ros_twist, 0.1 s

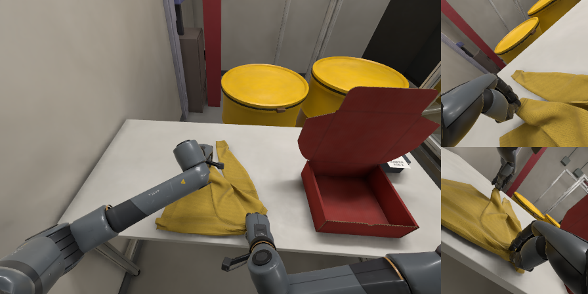R 388 -56 26, 24 1 -97, 97 2 24, 0, tips 16 43 121, 24 57 125, 6 58 125, -13 52 121. L 592 117 78, 5 -1 -100, -100 4 -5, 0, tips 16 -49 120, 24 -53 124, 6 -57 125, -13 -51 121. Base. Head 7 46. Camera 130 10 668, 69 8 -72, 12 -99 0

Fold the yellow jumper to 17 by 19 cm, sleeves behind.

right_twist: {linear: {x: 0.000, y: 0.000, z: 0.000}, angular: {x: 0.00, y: 0.00, z: 0.00}}
right_gripper: {position: 0.000}
right_thumb: {thumb_x: 0.000, thumb_y: 0.000, thumb_z: 0.000}
right_index: {index_x: 0.000, index_y: 0.000, index_z: 0.000}
right_middle: {middle_x: 0.000, middle_y: 0.000, middle_z: 0.000}
right_ring: {ring_x: 0.000, ring_y: 0.000, ring_z: 0.000}
left_twist: {linear: {x: -0.008, y: 0.005, z: 0.013}, angular: {x: -0.03, y: -0.04, z: -0.01}}
left_gripper: {position: 0.000}
left_thumb: {thumb_x: 0.000, thumb_y: 0.000, thumb_z: 0.000}
left_index: {index_x: 0.000, index_y: 0.000, index_z: 0.000}
left_middle: {middle_x: 0.000, middle_y: 0.000, middle_z: 0.000}
left_ring: {ring_x: 0.000, ring_y: 0.000, ring_z: 0.000}
cmd_vel: {linear: {x: 0.000, y: 0.000}, angular: {z: 0.00}}
head: {pan: 0.00, tilt: 0.00}
